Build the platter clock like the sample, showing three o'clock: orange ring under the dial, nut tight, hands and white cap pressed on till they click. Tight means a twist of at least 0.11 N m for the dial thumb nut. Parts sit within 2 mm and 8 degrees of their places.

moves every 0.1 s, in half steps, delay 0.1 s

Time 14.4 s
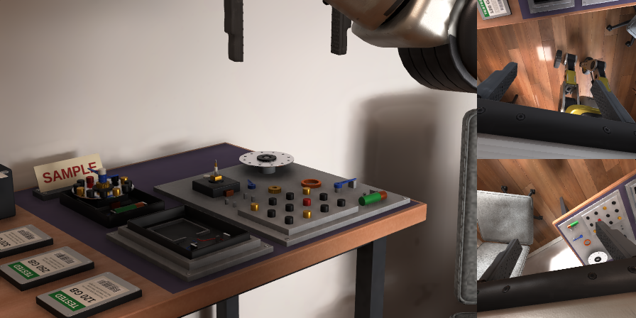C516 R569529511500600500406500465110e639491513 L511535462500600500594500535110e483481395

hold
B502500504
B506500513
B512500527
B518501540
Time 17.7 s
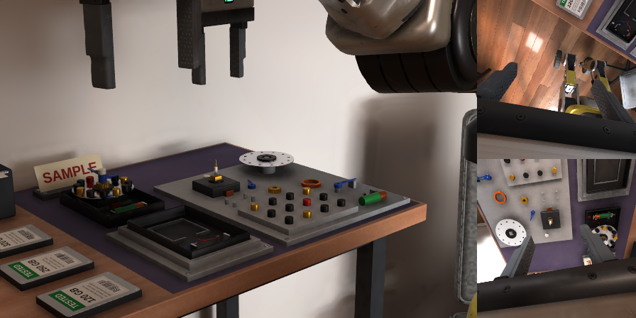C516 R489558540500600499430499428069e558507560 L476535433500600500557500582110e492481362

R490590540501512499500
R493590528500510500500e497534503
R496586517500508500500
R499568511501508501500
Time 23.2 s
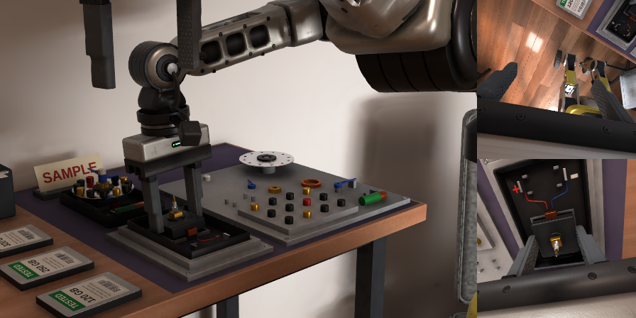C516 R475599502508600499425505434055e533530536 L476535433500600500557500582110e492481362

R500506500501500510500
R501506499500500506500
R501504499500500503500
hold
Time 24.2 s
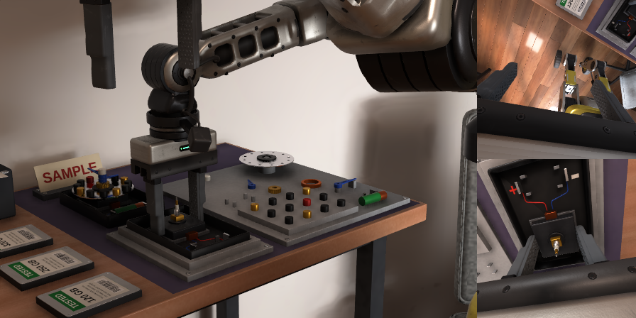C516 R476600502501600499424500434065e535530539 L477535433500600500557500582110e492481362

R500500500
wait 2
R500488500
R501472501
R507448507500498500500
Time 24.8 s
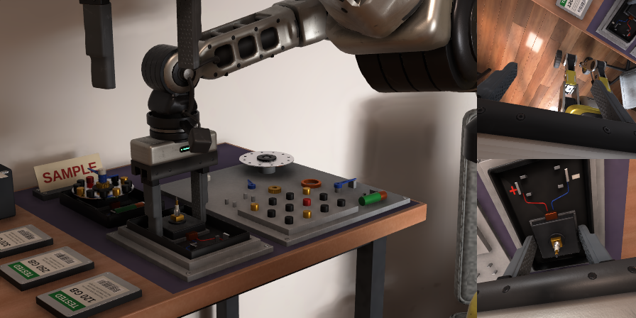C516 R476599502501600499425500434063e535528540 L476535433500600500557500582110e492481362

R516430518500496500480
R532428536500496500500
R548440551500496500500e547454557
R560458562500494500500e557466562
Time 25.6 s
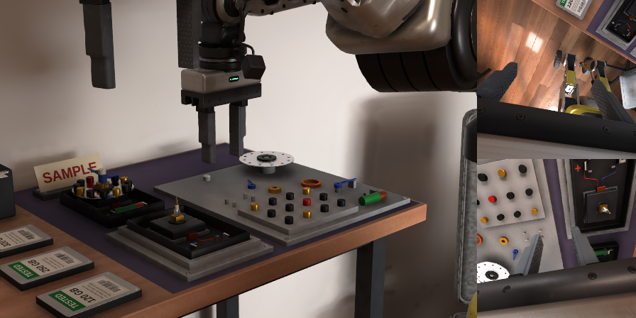C516 R495580522500600500429500429043e557517562 L476535433500600500557500582110e492481362

R565514571499494499500
R565520571500494500500
R567524569501496499500
R565530568501496499500
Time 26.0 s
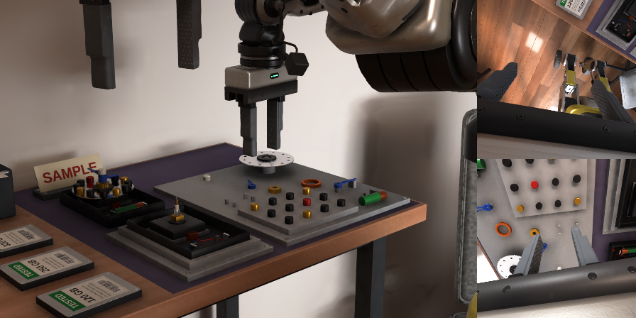C516 R509584537500600500433500426043e575519570 L476535433500600500557500582110e492481362

R563534565500494500500
R559540560500494500500e569508511
R551542551
R533540537500496500500
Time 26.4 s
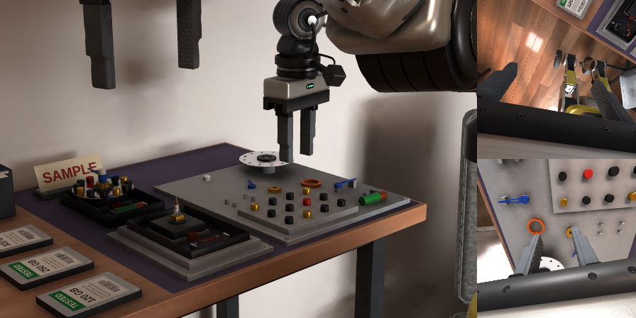C516 R522592551500600500435500424043e590522573 L477535433500600500557500582110e492482362

R520536522
R509524510
R503512503
R500508500
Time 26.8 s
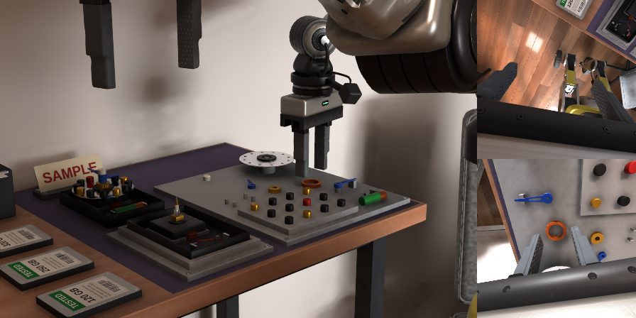C516 R526598555500600500437500423043e593524574 L476535433500600500557500582110e492482362

hold
hold
hold
R499508499
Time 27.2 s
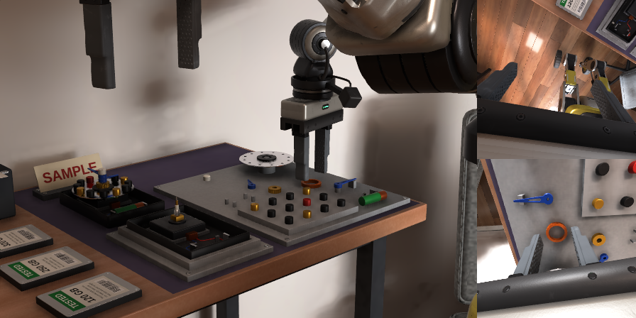C516 R526599555500600500437500423043e593524574 L476535433500600500557500582110e492482362

R500514500
R500518500
R500516500
R500510500
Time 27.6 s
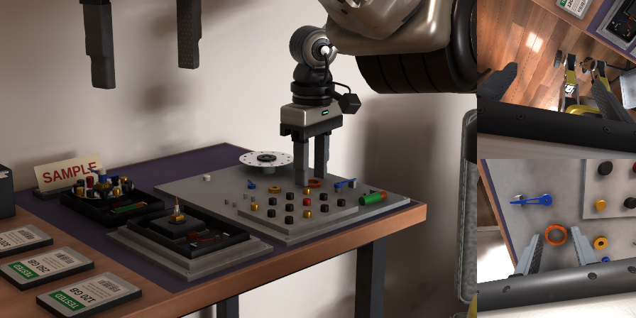C516 R526602555500600500437500423043e592525573 L476535433500600500557500582110e492482362

R500504500
R500502500
R500502500500500500487
hold
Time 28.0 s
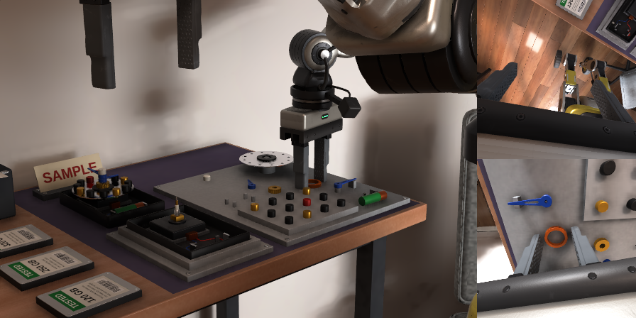C516 R526603555500600500437500423043e592526573 L476535433500600500557500582110e492482362

hold
hold
R500498500
R500496500500500500497
R497490497
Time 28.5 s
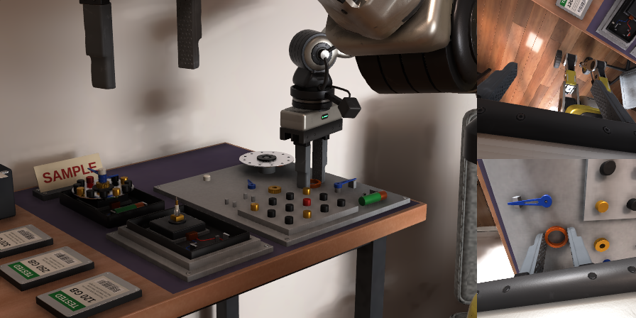C516 R526603555500600500437500423033e592526573 L476535433500600500557500582110e492482362

R483472483500498500497
R465458464500496500497
R445456444500494500497
R435460432500492500497
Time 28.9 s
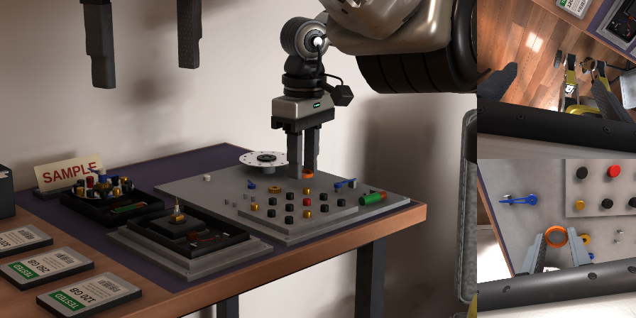C516 R521596550500600500438500421032e589524573 L476535433500600500557500582110e492482362

R430464426500492500497
R428470425500494500497e410484470
R427476423500494500497
R427480423500494500497
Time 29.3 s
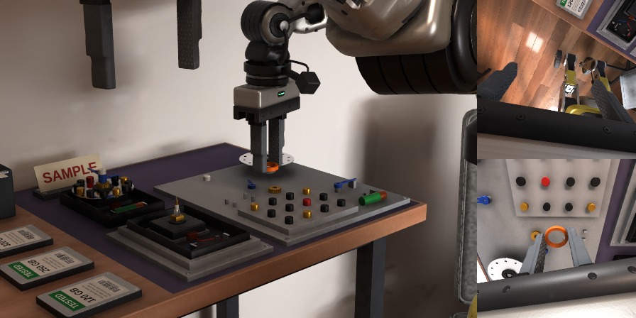C516 R506589534500600500442500418032e570521569 L476535433500600500557500582110e492482362

R426482422500492500497
R427486423501492501497
R427492423499494501497
R428500425499494501497
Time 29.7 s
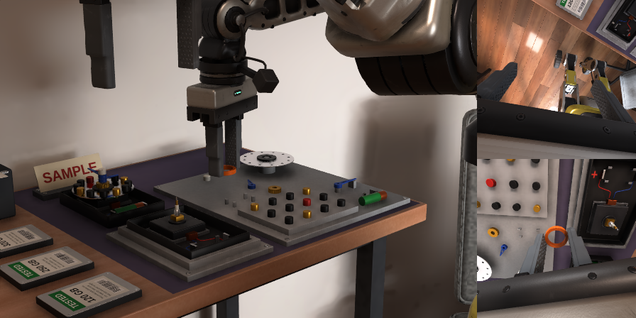C516 R490585517500600500447501415032e551520558 L476535433500600500557500582110e492482362

R436510434500494500497
R450518446501494501497
R467526465500496503497
R480530480499498501497
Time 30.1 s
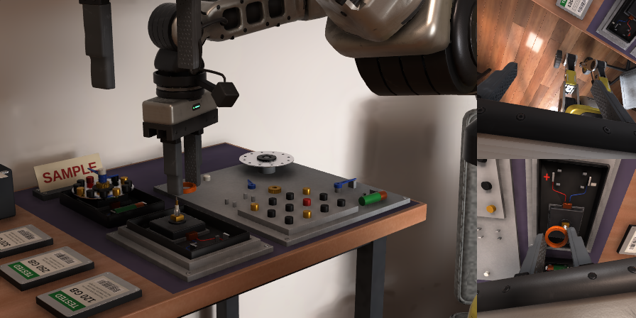C516 R477588503500600500450500413032e538523543 L476535433500600500557500582110e492482362

R491526492500498500497
R496518498501498501497
R500514500501500501497
R501512501500500500497
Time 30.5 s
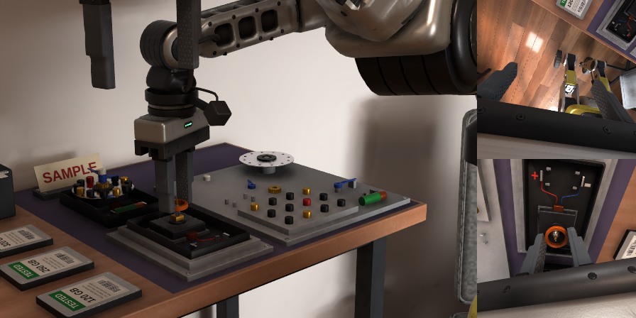C516 R475593502500600500451500413032e535526540 L476535433500600500557500582110e492482362

R501510501
R500506500500500500497
R500502500500502500497
hold
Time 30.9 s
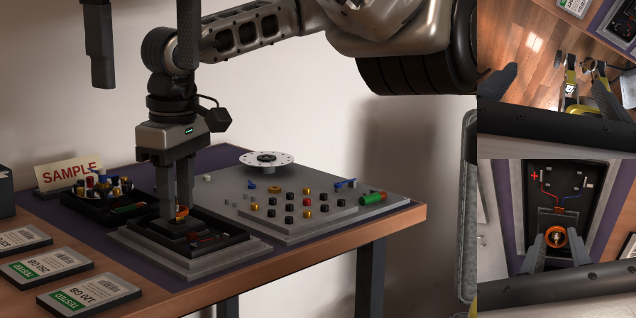C516 R476595502500600500451500413032e535527540 L476535433500600500557500582110e492482362

hold
R500508500
R500514500
R500514500500498500497
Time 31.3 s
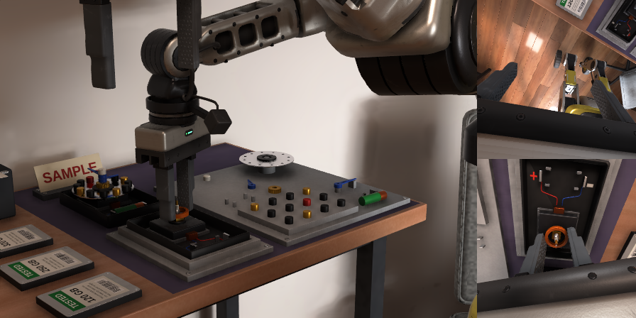C516 R476596502500600500451500413032e535527540 L476535433500600500557500582110e492482362

R500510500500498500497
R500506500500500500497
R500504500
hold
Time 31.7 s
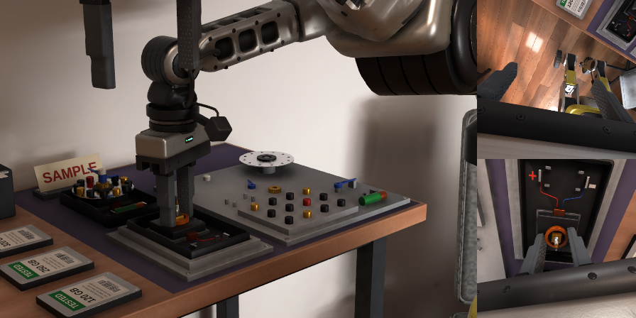C516 R476598502500600500451500413033e535529539 L476535433500600500557500582110e492482362

hold
R500500500500500500510
R500500500500500500508
hold
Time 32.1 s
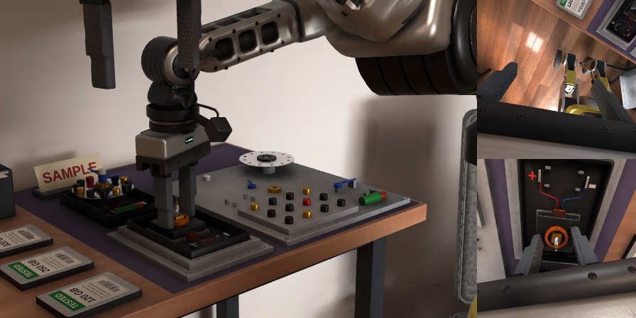C516 R476598502500600500451500413042e535529539 L476535433500600500557500582110e492482362

hold
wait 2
R500494500
R501482501
R505456509
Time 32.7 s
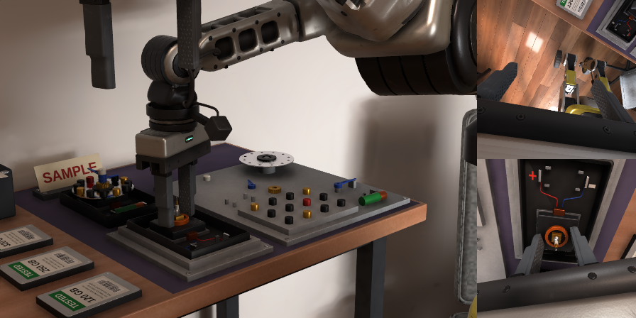C516 R476596502500600500451500413040e535528540 L476535433500600500557500582110e492482362

R510434520500498500540
R520428544500496500540
R528438566500498500540
R537460582500498500538
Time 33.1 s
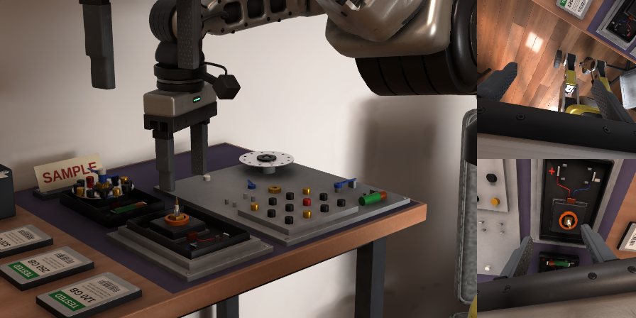C516 R479584509500600500453500412080e539522545 L476535433500600500557500582110e492482362

R541478589499496499500e559480558
R542490593
R542498593500498500500
R544508595500496500500
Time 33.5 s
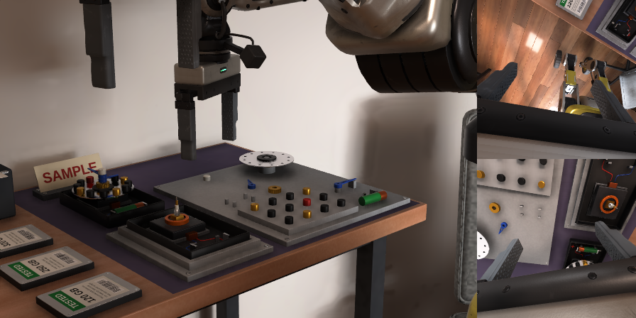C516 R487579528500600500454500411108e551517557 L476535433500600500557500582110e492481362

R544514595
R542520593501498499500
R541522592501498499500
R540524590500498500500
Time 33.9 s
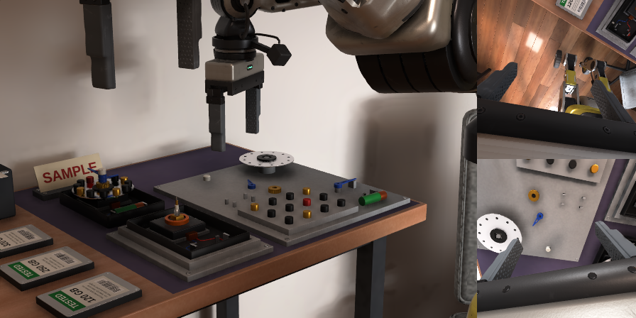C516 R498583551500600500456500410108e568520567 L476535433500600500557500582110e492481362

R540528590500498500500
R539532586500496500500
R535532576
R528530558
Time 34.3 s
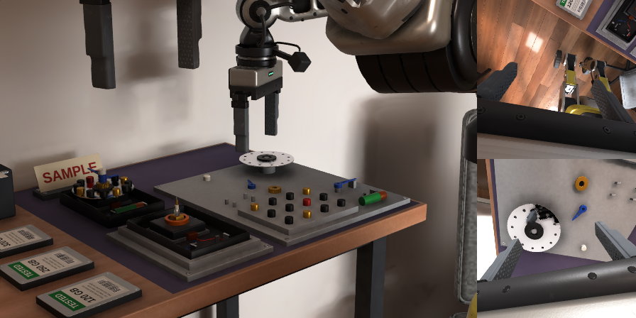C516 R505588567500600500458500409108e576522570 L476535433500600500557500582110e492481362

R517526541
R507520520
R501512504
R500508500
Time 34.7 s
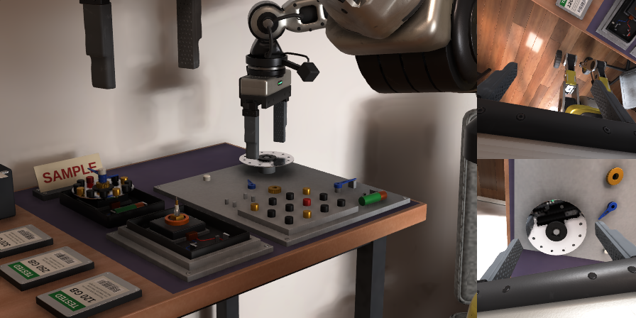C516 R508594575500600500458500409108e579525571 L476535433500600500557500582110e492481362

hold
R500502500
R499500499500498500500
hold
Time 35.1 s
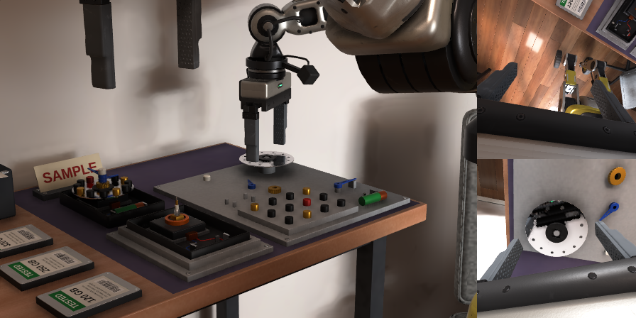C516 R508594575500600500459500409108e579525571 L476535433500600500557500582110e492481362

hold
R500508500
R500514500
R500516500
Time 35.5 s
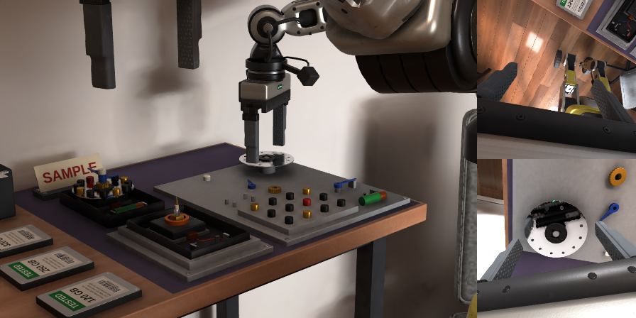C516 R508596575500600500459500409108e579526571 L476535433500600500557500582110e492481362

R500516500
hold
R500504500
hold
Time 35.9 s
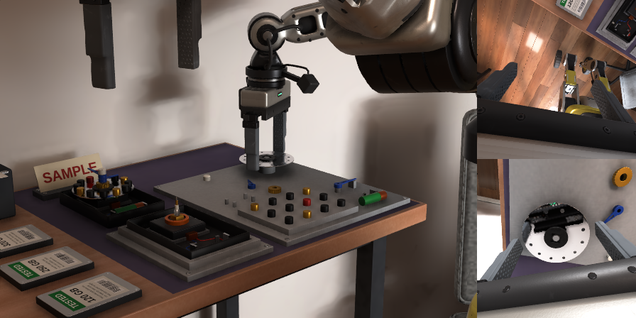C516 R508598575500600500459500409108e579527571 L476535433500600500557500582110e492481362

R500502500500500500483
R500500500
hold
R500500500500500500496
R500496500
R500488500
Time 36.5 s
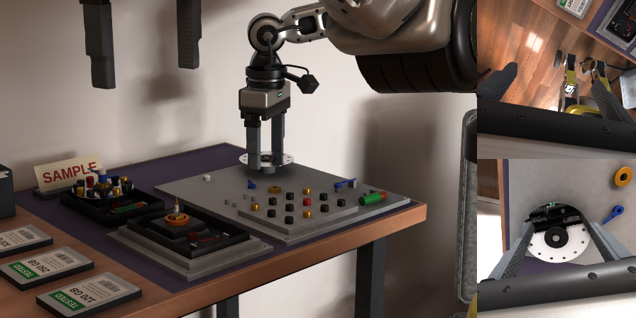C516 R508598575500600500459500409094e579527571 L476535433500600500557500582110e492481362

R493476483e494482500
R479468455
R466466428
R459472411
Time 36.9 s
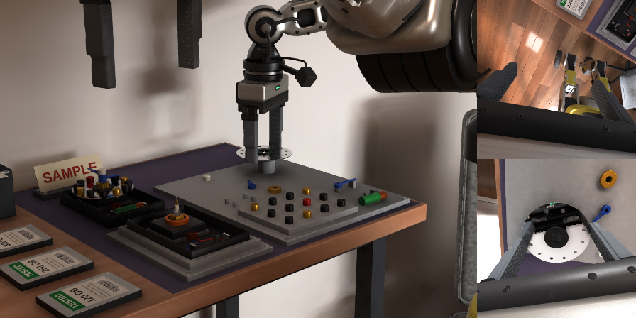C516 R505593568500600500459500409094e575524570 L476535433500600500557500582110e492481362

R457480402
R455486401500502500500
R455488401
R455490401
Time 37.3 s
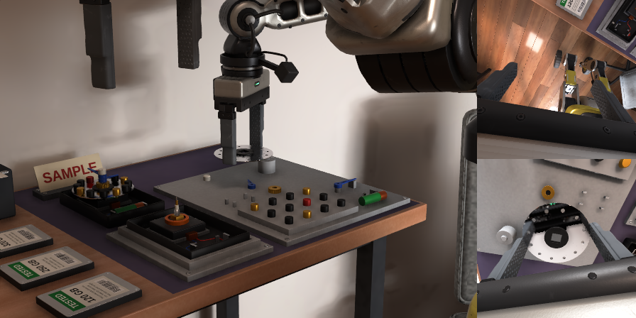C516 R496589547500600500458500409094e563522565 L476535433500600500557500582110e492481362

R455492401
R455494401
R455496401e431496449
R455498401e436496442
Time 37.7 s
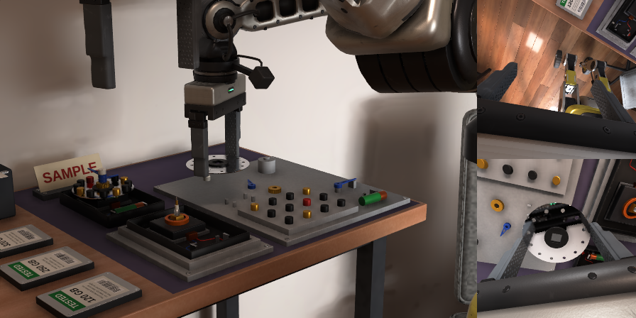C516 R486587526500600500458500409094e549522555 L476535433500600500557500582110e492481362

R459500408e441500442
R464504420
R471506437
R477510453
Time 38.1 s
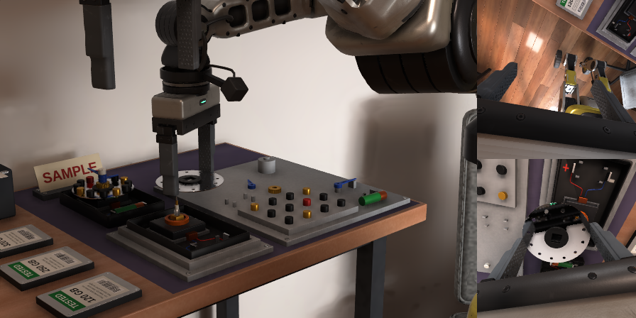C516 R479587509500600500458500409094e539522546 L476535433500600500557500582110e492481362

R486514472
R495518488
R499518499
R501518501
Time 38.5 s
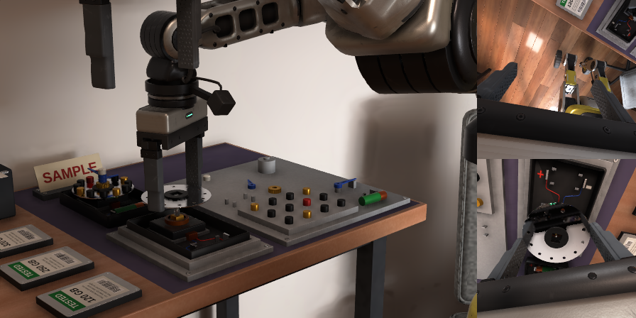C516 R475590502500600500458500409094e535524540 L476535433500600500557500582110e492481362

R501516501
R500510500
hold
R500500500
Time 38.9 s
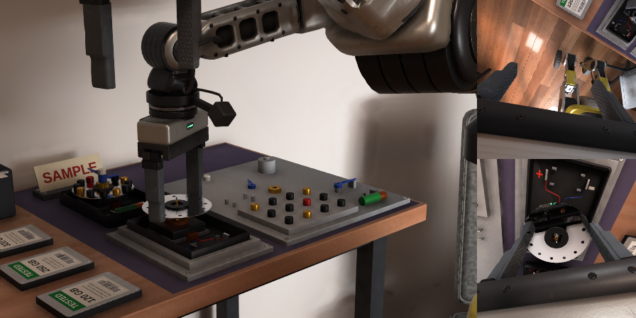C516 R476593502500600500458500409094e535526540 L476535433500600500557500582110e492481362

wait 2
R500510500
R500520500
R500518500
R499512501500498500500
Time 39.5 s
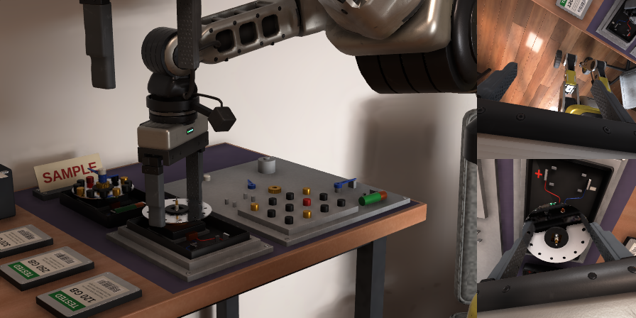C516 R476595502500600500458500409094e535527540 L476535433500600500557500582110e492482362

hold
R500504500500496500500
hold
hold
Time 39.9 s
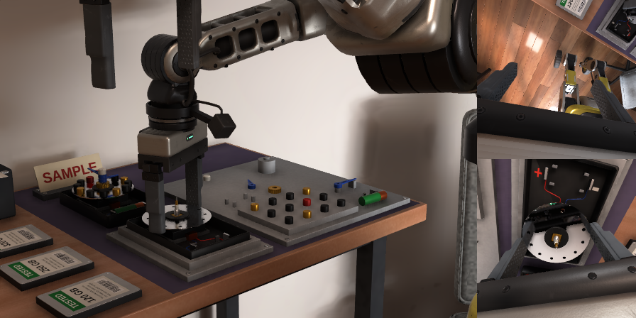C516 R475597502500600500460500408094e535528540 L476535433500600500557500582110e492482362

R500500500500500500510
R500500500500500500509
hold
hold
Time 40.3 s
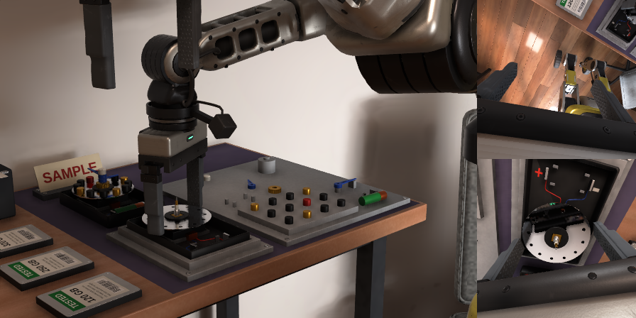C516 R475597502500600500461500408103e535528540 L476535433500600500557500582110e492482362

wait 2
R500494500
R501484501
R509458510500496500500
R518436524500494500460
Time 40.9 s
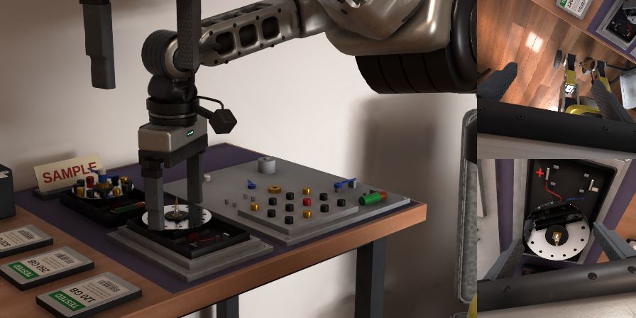C516 R476595502500600500461500408103e535527540 L476535433500600500557500582110e492482362

R534434545500492500460
R551448564500490500460
R560468577499488499467
R564486582499490499500
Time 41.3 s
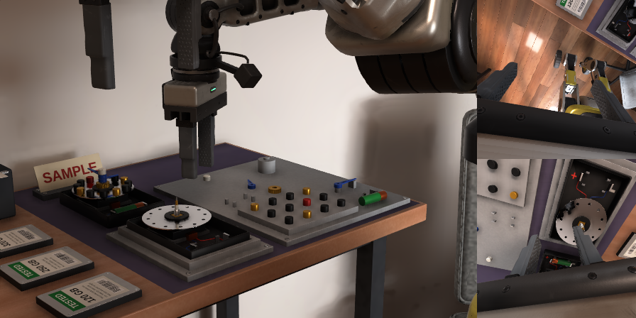C516 R484582513499600500467500406035e543520550 L476535433500600500557500582110e492482362

R566502583501490499500
R566512583501490499500
R564522582500488500500
R562532579500488500500
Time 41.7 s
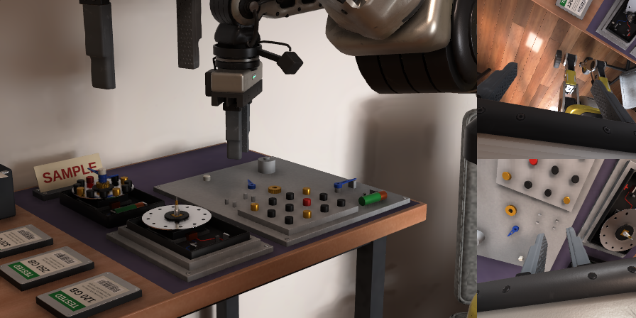C516 R498583531500600500475500403030e560520563 L476535433500600500557500582110e492482362

R555544571501490499500
R549552561500492497500e555512520
R533552540499494499500
R517544522500494500500
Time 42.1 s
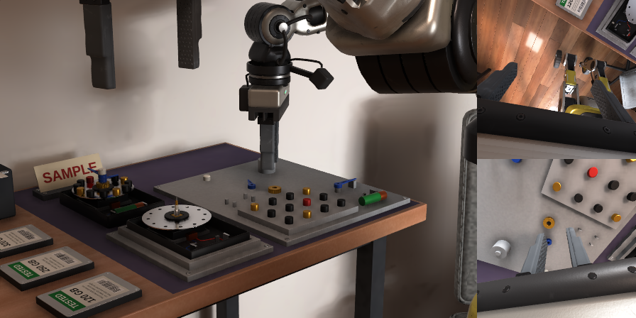C516 R510592546500600500482500402030e575523570 L476535433500600500557500582110e492482362

R507530507
R501516501
R500508500
R499504501
